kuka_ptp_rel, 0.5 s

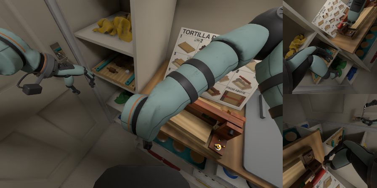R joints 111 31 -88 134 99 -121 95, 368 -25 156, 45 -58 -68, 58 77 -26, 4, tips 13 28 104, 13 51 105, 6 37 53. L joints 61 90 -37 133 112 -70 37, 403 208 203, 0 0 -100, -70 71 0, 38, tips 13 -14 104, 20 -64 105, 5 -65 105. Torso joints 238. Base. Camera 142 3 506, 61 1 -79, 1 -100 0

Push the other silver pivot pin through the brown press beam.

R: PTP_REL {A1 -7.01, A2 -4.30, A3 -7.23, A4 -1.82, A5 -10.16, A6 -0.43, A7 3.43}
R: GRIP(0.0)
R: SET_thumb({thumb_x 1.1, thumb_y -0.3, thumb_z 0.1})
L: PTP_REL {A1 -0.04, A2 0.02, A3 0.01, A4 -0.02, A5 0.01, A6 0.04, A7 -0.06}
L: GRIP(38.4)
